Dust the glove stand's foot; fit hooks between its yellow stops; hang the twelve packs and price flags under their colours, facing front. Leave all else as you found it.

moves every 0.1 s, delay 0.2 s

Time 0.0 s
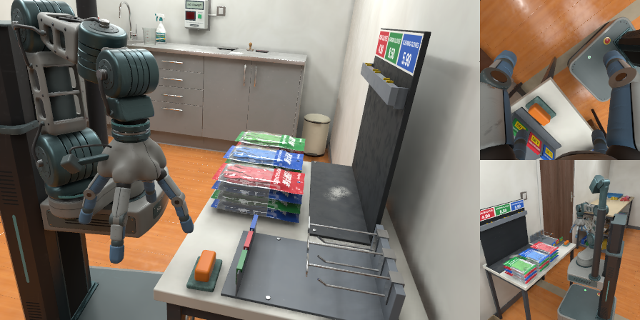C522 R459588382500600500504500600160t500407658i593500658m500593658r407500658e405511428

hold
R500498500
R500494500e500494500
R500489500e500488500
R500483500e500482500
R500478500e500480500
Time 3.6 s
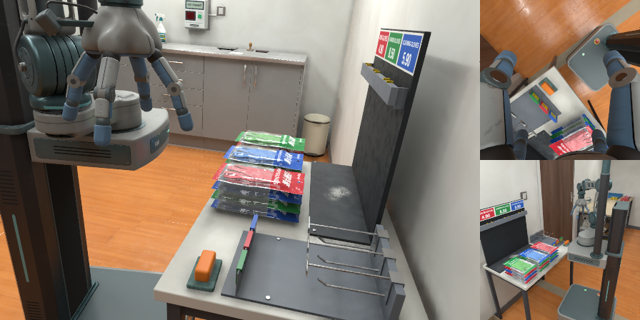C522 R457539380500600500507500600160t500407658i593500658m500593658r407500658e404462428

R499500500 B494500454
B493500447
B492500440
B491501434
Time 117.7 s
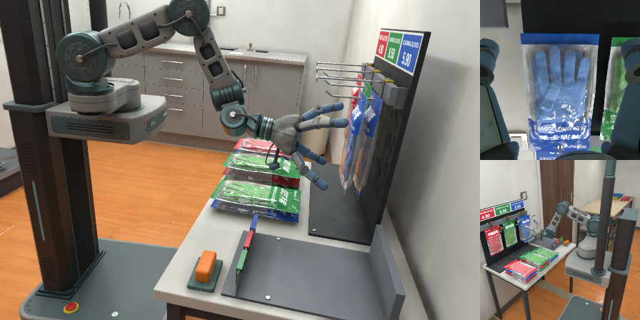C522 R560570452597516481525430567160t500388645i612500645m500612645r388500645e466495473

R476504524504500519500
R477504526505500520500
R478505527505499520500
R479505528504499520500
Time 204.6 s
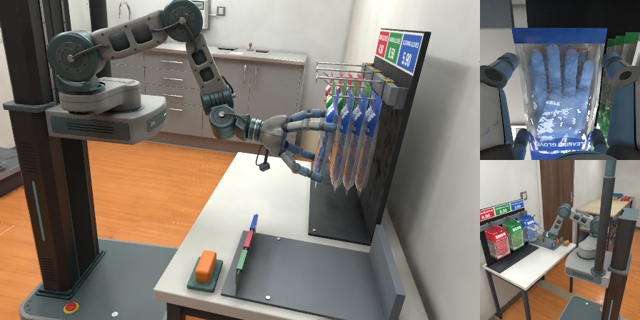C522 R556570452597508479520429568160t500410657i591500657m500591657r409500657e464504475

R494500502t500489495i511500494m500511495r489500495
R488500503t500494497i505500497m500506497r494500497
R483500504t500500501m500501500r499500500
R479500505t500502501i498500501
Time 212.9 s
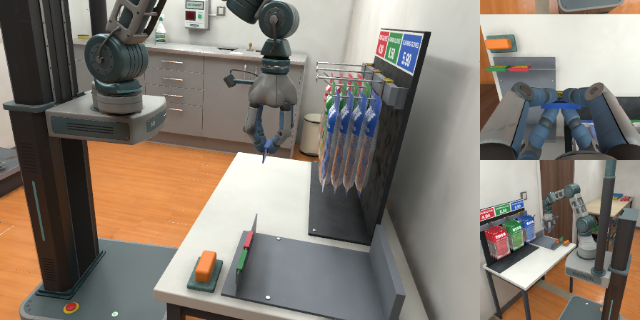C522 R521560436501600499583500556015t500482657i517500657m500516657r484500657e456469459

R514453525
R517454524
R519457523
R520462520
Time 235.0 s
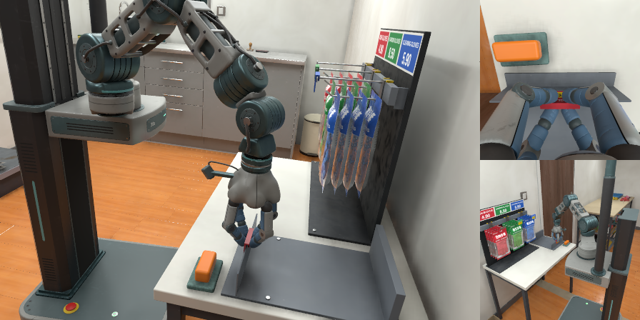C522 R512606403500600500583500555015t500483657i517500657m500516656r483500656e467493434

R502471505
R504466515
R507465527t500507497i489501495m500489495r511501495
R510466537t500508496i488501494m500488494r512501494
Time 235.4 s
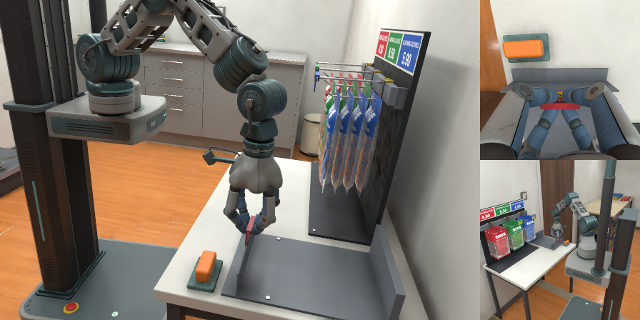C522 R513595404500600500583500555015t500483657i517500657m500516656r483500656e464486438

R513468543t500509496i487501493m500487493r513501493e493482525
R513470546i487501493r513501493
R512472548i487501493r513501493
R513473550i487501494r513501494
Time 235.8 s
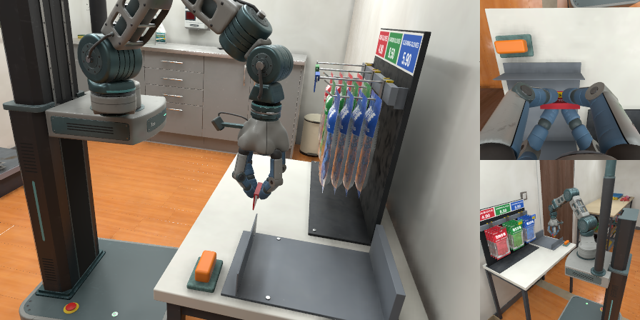C522 R517581420500600499583500555015t500483657i517500657m500516656r483500656e461478448

R513474550i487501494r513501494
R513475549i487501494r513501494
R513476549i487501494r513501493
R513476550i487502494r513502493
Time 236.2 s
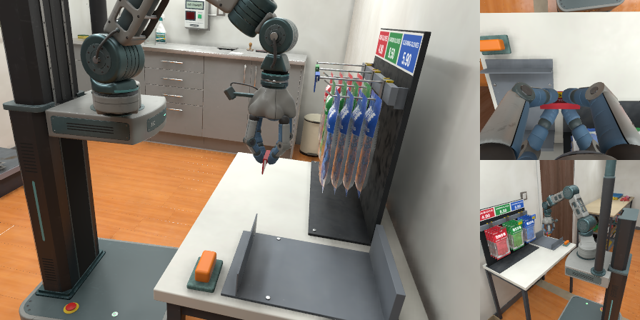C522 R521570441500600499583500555015t500483657i517500657m500516656r483500657e459471459

R512475550i487502494r513502493
R513475550i487502493r513502493
R513475550t500508496i489502494m500489494r511502494
R513476550t500509495i487502493m500487493r513502493
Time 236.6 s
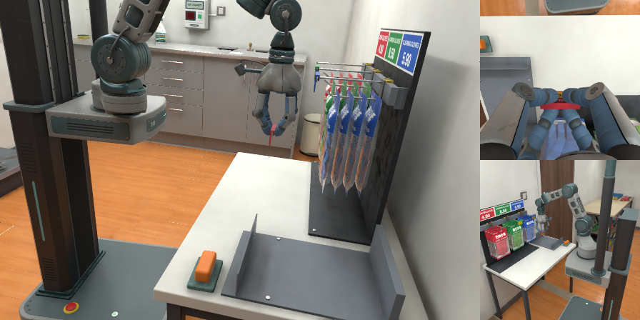C522 R526560462500600499584500555015t500483657i517500657m500516656r484500656e459468468

R513476549t500508496i489502494m500489494r511502494
R514475549t500509496i487502494m500487494r513502493
R514475549t500508497i489502495m500489495r511502494
R515475549t500507497i490502496m500490495r510502495
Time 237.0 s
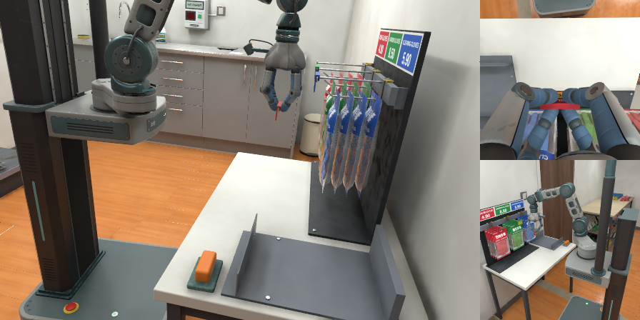C522 R531549482500600500584500555015t500483656i517500657m500516656r483500656e461467477

R516475548t500508496i489502494m500489494r511502494e517505519
R517476548t500509495i487502493m500487493r513502493
R517476547i487502493r513502493
R520476548t500509496i487502494r513502493
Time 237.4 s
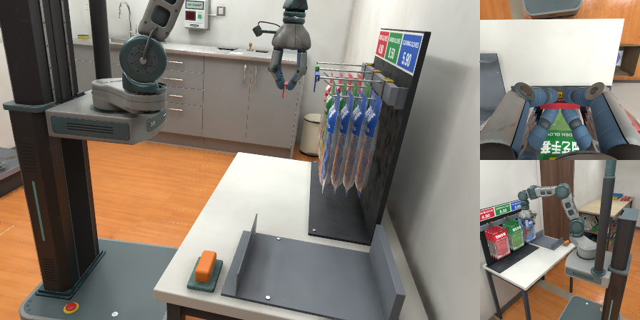C522 R536539503500600500583500555015t500483657i517500657m500516656r483500656e468468486

R522477547i487503494r513502493
R522479544i488503494r513503493
R522481540i487503494r513503493
R520484533i487503494r513503493
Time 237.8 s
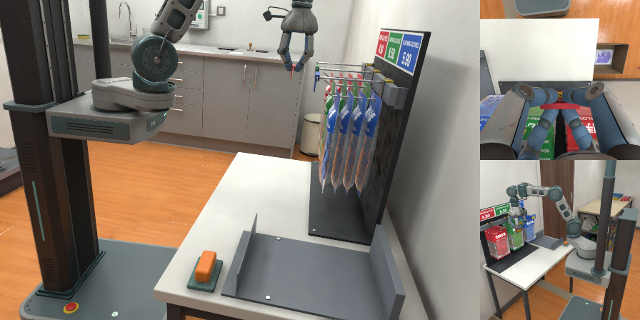C522 R544529523500600500583500555015t500483657i517500657m500516656r484500656e479472499

R517488526i487503494r513503493
R511493517i487503493r513503493
R505497507t500507497i490503495m500489495r511503495
Rt500506497i492503496m500491495r509503496
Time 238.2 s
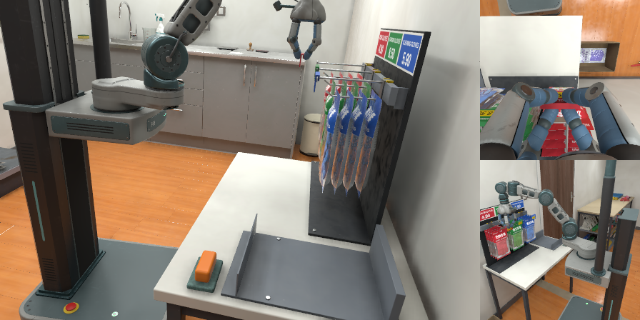C522 R551523537500600500583500555015t500483657i517500657m500516656r484500656e488476510

R500500499i492503496r509503495
Ri492503496r509503495
Ri492503496r509503495
Ri492503496r509503495
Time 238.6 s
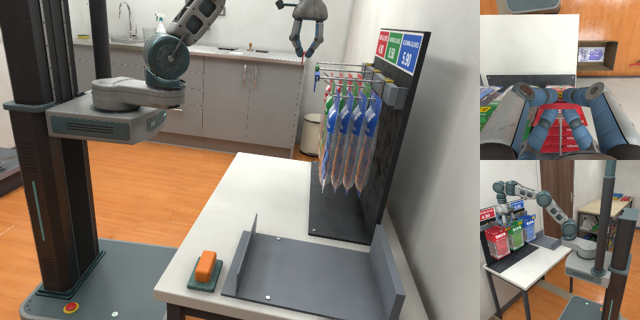C522 R552522537500600500583500555015t500483657i518500657m500517656r483500656e488476510

Ri492503496r509503496
Ri492503496r509503496
R503500499i492503496r509503496
R512500496500499500500i492503496r509503495
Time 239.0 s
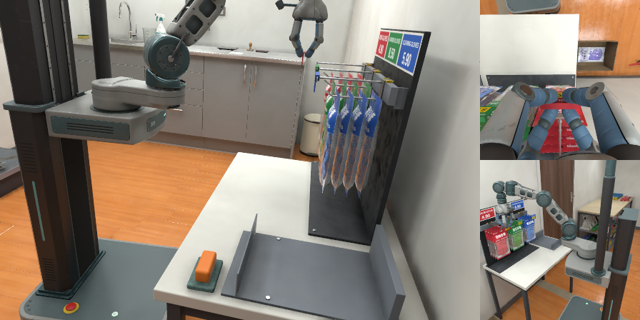C522 R552522538500600500583500555015t500483657i518500657m500517656r483500656e488476510

R520501495i492503496r509503495
R523502494i492503497r509503496
R520502495i490503496m500489495r510503495
R514502497t500508497i489503495m500488494r512503495
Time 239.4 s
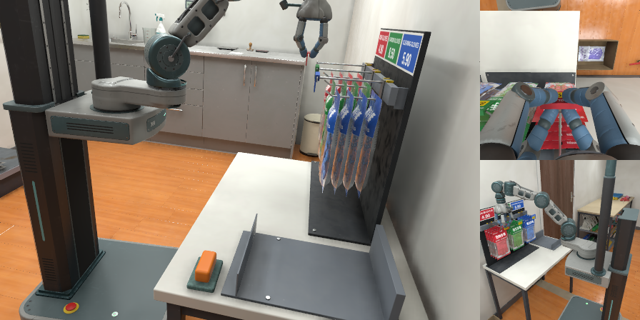C522 R557522536500600500583500556015t500483657i518500657m500517656r483500656e494481513

R509503498i489503494r512503494
R504505499t500506497i492503496m500490495r509503496
R501506499i492503496r509503496
R500508500t500507497i491503496m500489495r510503495
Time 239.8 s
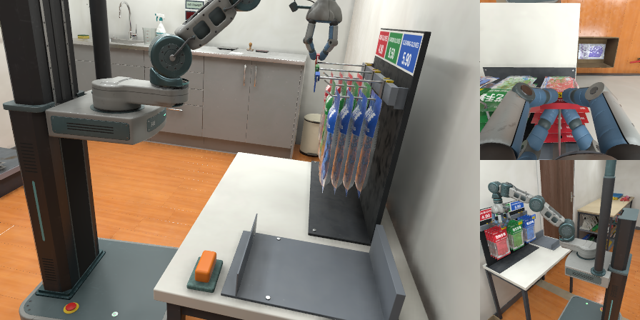C522 R563524535500600500583500556015t500483657i517500657m500517656r483500656e499485515

R500508500i490504495m500488494r511503494
R500506500t500508496i488504495m500487494r512504494
R501504500i488504494m500487493r512504493
Rt500507497i491504496m500489495r510504495
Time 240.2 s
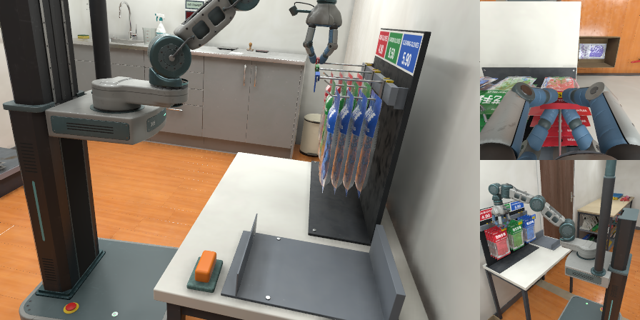C522 R563527535500600500583500556015t500483657i518500657m500516656r483500656e498484514

Rt500508497i489504495m500488494r511504495
Rt500509496i488504494m500486493r512504494
Ri487504494r513504494
Ri487504494r513504494
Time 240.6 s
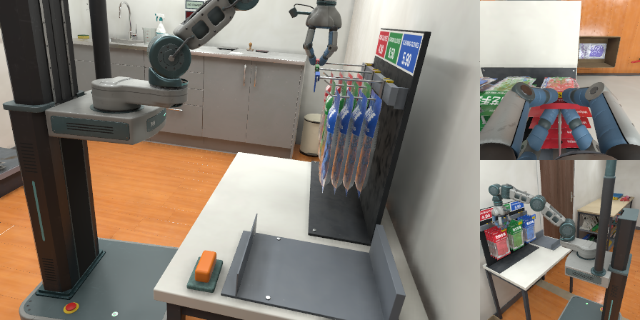C522 R563527535500600500583500556015t500483657i518500657m500516656r484500656e498484514

Ri488504494r513504494
Ri488504494r513504494
Ri488504494r513504493
Ri488504494r513504493
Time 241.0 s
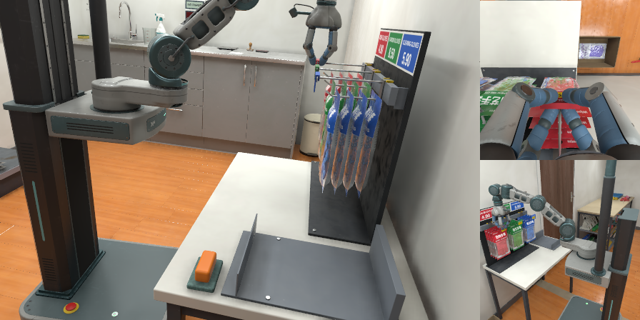C522 R563527535500600500583500556015t500483657i517500657m500516656r484500656e498484514

Ri488504494r513504493
Rt500506497i491503496m500490495r509503495
Rt500502499i497501499m500497499r503501499
R500499499t500499500i501500500m500501500r499500500
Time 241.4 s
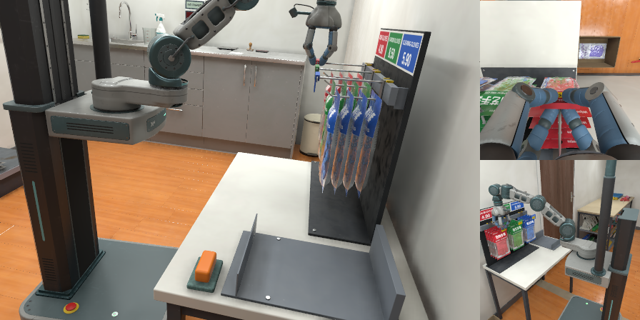C522 R563527535500600500583500556015t500483657i518500657m500516656r484500656e498484514

R500498499t500497500i503500500m500503500r497500500
R500496500t500495500i505500500m500505500r495500500
R500491500t500481500i519500500m500520500r480500500
R499486500t500469499i532500499m500531500r470500500
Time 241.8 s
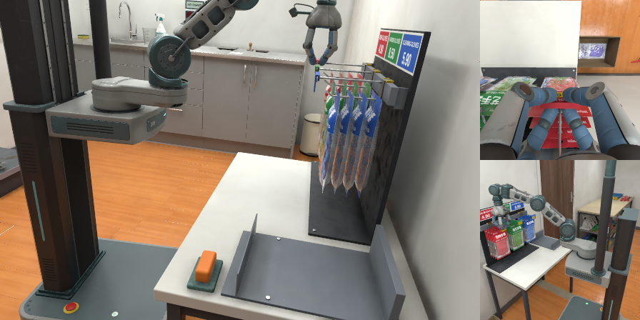C522 R563527535500600500583500556020t500480657i520500657m500519657r481500657e498484514

R496482501t500468500i536500499m500537500r463500500
R490480503t500465500i537500500m500538500r462500500
R479482505t500468500i537500500m500538500r462500500
R468486507t500474500i529500500m500529500r470500500e471479488
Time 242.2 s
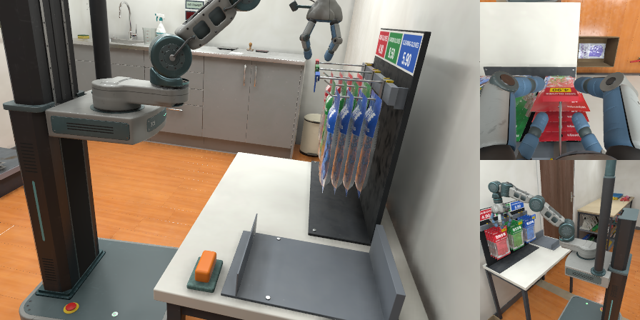C522 R562521535500600500583500556087t500446657i553500657m500552658r448500658e498483516

R458490508t500483499m500518499
R453496510t500492500
R452501510
R457504509m500501500
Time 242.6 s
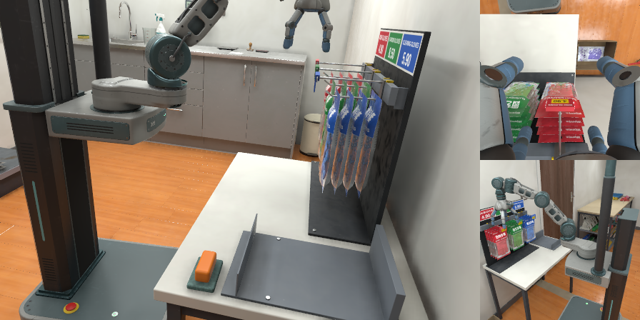C522 R548515538501600500583500556152t500414657i586500658m500585658r414500658e483473509

R465505507
R473505506
R485502504
hold
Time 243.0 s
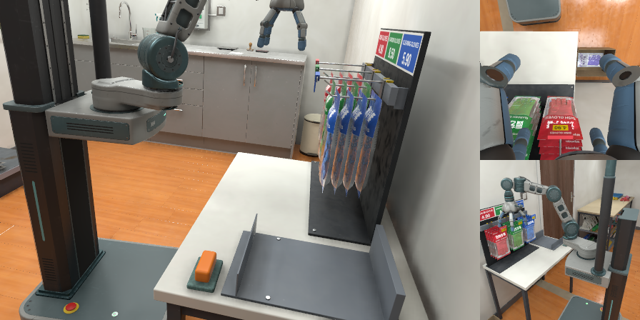C522 R531517541501600500583500556155t500413658i587500658m500587657r413500658e470467503

hold
hold
hold
hold
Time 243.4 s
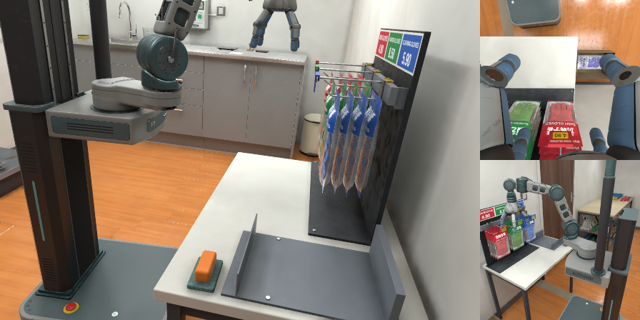C522 R528517542500600500583500556155t500413658i587500658m500587657r413500658e469467503

hold
hold
hold
hold
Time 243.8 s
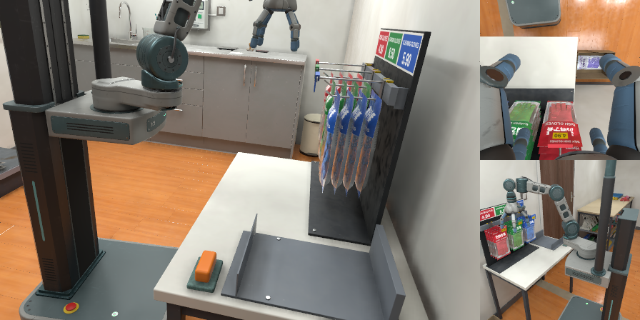C522 R528517542500600500583500556155t500413658i587500658m500587657r413500658e469467503

hold
hold
hold
hold
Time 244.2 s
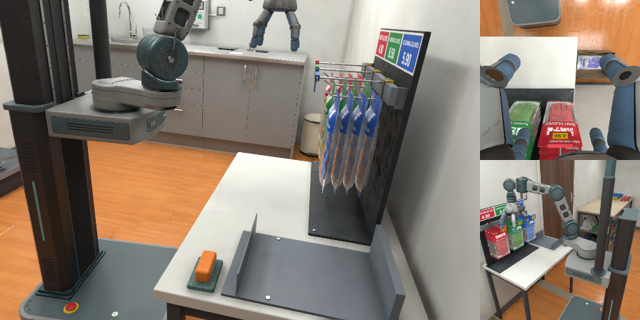C522 R528517542500600500583500556155t500413658i587500658m500587657r413500658e469467503

hold
hold
hold
hold
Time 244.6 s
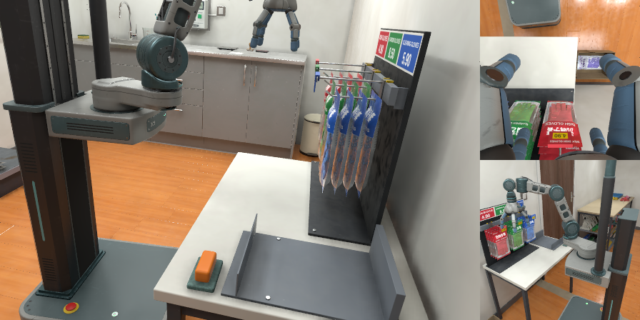C522 R528517542500600500583500556155t500413658i587500658m500587657r413500658e469467503

hold
hold
hold
hold
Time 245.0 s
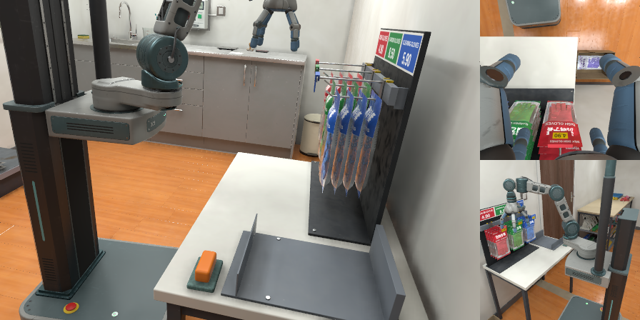C522 R528517542500600500583500556155t500413658i587500658m500587657r413500658e469467503

hold
hold
hold
hold
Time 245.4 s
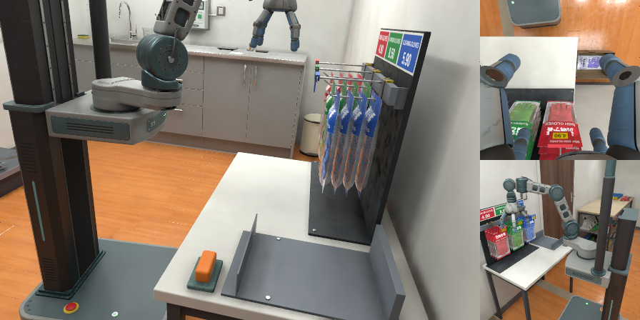C522 R528517542500600500583500556155t500413658i587500658m500587657r413500658e469467503

hold
hold
hold
hold
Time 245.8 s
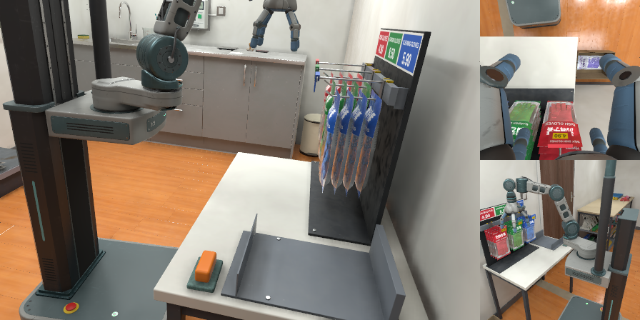C522 R528517542500600500583500556155t500413658i587500658m500587657r413500658e469467503

hold
hold
hold
hold
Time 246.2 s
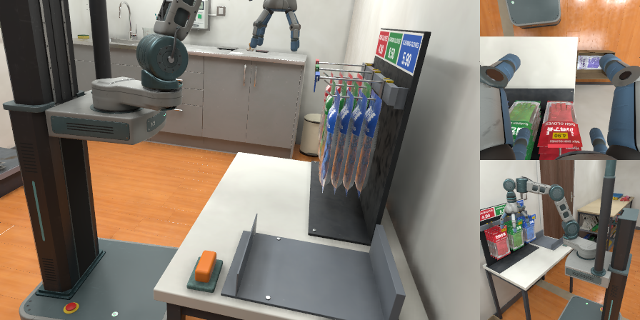C522 R528517542500600500583500556155t500413658i587500658m500587657r413500658e469467503

hold
hold
hold
hold
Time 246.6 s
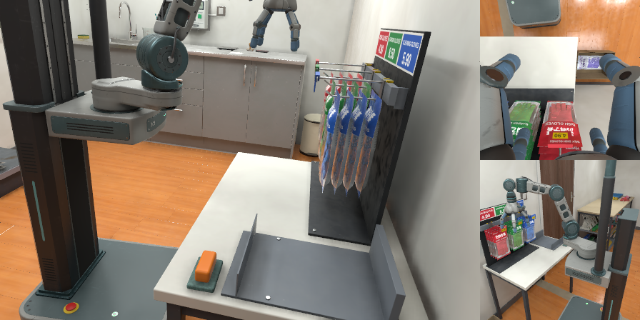C522 R528517542500600500583500556155t500413658i587500658m500587657r413500658e469467503

hold
hold
hold
hold
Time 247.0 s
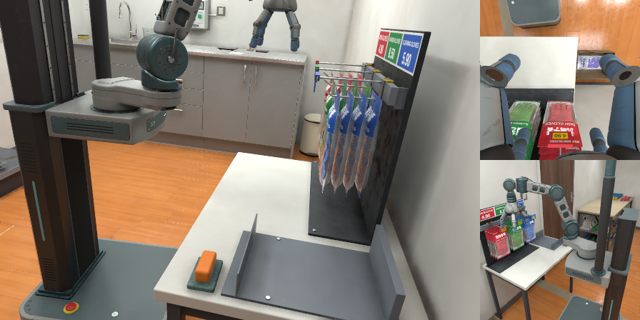C522 R528517542500600500583500556155t500413658i587500658m500587657r413500658e469467503

hold
hold
hold
hold
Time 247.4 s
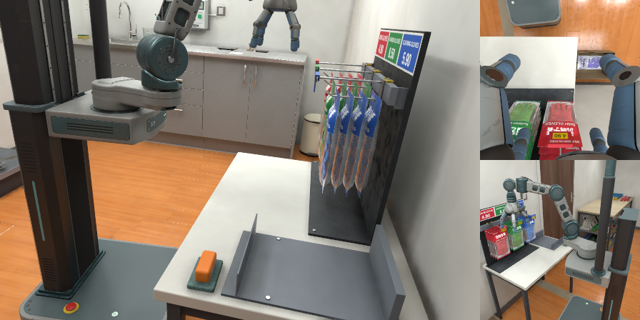C522 R528517542500600500583500556155t500413658i587500658m500587657r413500658e469467503

hold
hold
hold
hold
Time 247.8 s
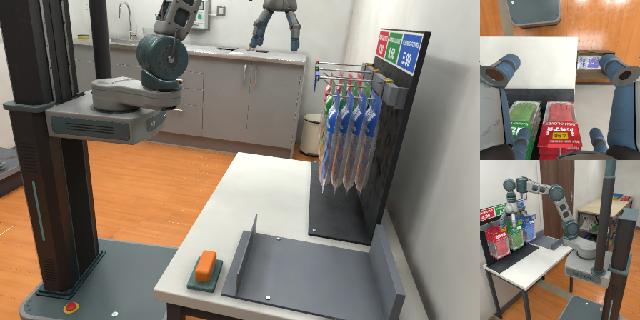C522 R528517542500600500583500556155t500413658i587500658m500587657r413500658e469467503

hold
hold
hold
hold
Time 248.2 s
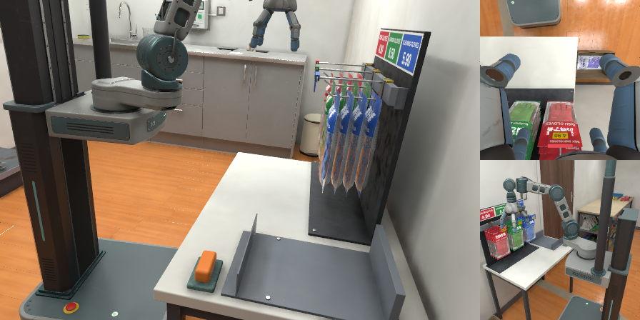C522 R528517542500600500583500556155t500413658i587500658m500587657r413500658e469467503

hold
hold
hold
hold
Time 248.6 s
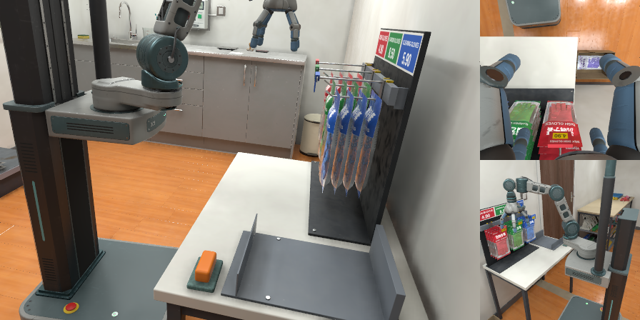C522 R528517542500600500583500556155t500413658i587500658m500587657r413500658e469467503

hold
hold
hold
hold
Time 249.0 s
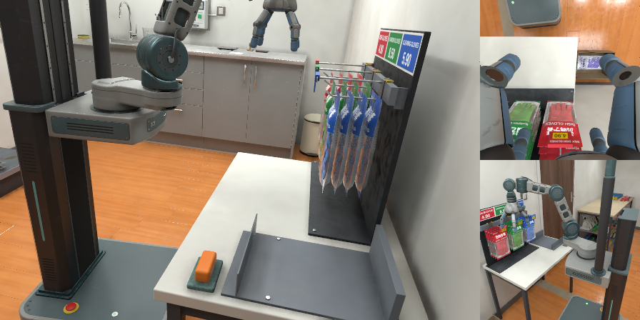C522 R528517542500600500583500556155t500413658i587500658m500587657r413500658e469467503

hold
hold
hold
hold
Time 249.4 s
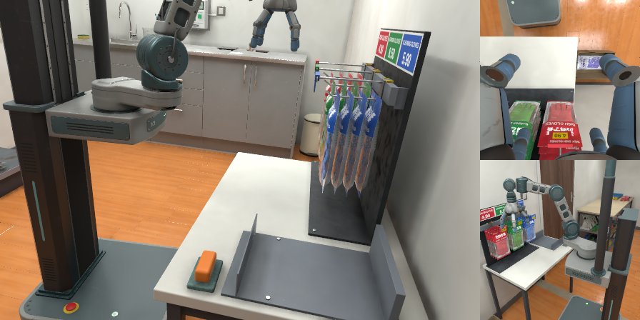C522 R528517542500600500583500556155t500413658i587500658m500587657r413500658e469467503

hold
hold
hold
hold
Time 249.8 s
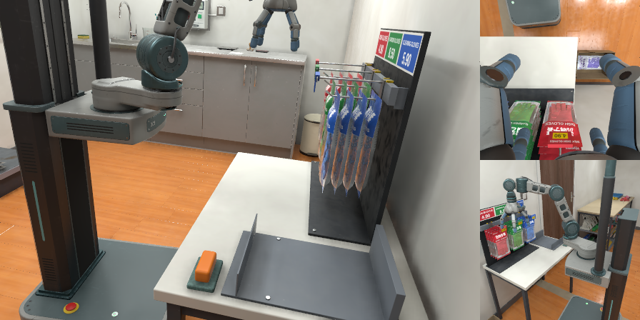C522 R528517542500600500583500556155t500413658i587500658m500587657r413500658e469467503

hold
hold
hold
hold
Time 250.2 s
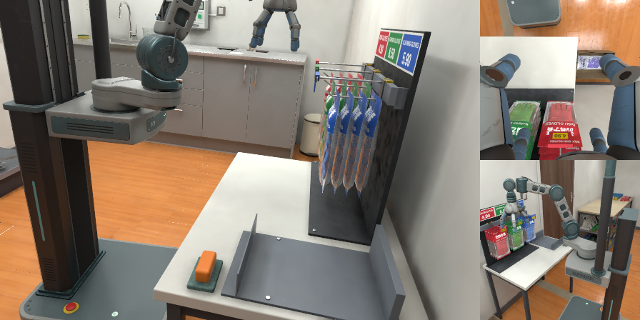C522 R528517542500600500583500556155t500413658i587500658m500587657r413500658e469467503

hold
hold
hold
hold
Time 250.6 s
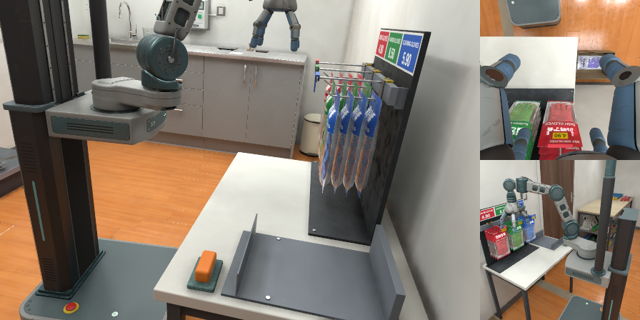C522 R528517542500600500583500556155t500413658i587500658m500587657r413500658e469467503

hold
hold
hold
hold
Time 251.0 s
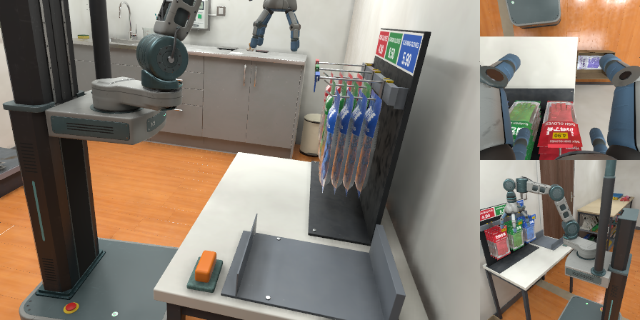C522 R528517542500600500583500556155t500413658i587500658m500587657r413500658e469467503

hold
hold
hold
hold
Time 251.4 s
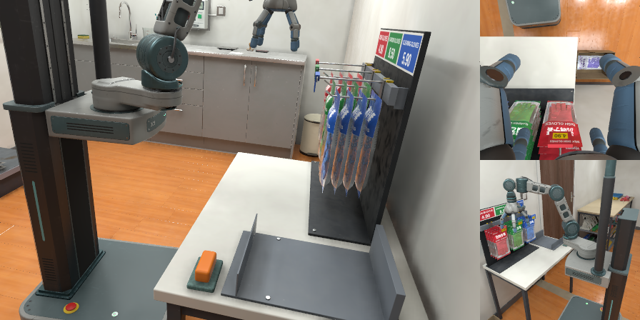C522 R528517542500600500583500556155t500413658i587500658m500587657r413500658e469467503

hold
hold
hold
hold
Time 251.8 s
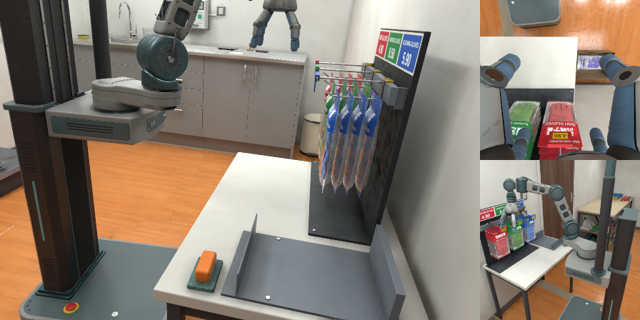C522 R528517542500600500583500556155t500413658i587500658m500587657r413500658e469467503

hold
hold
hold
hold
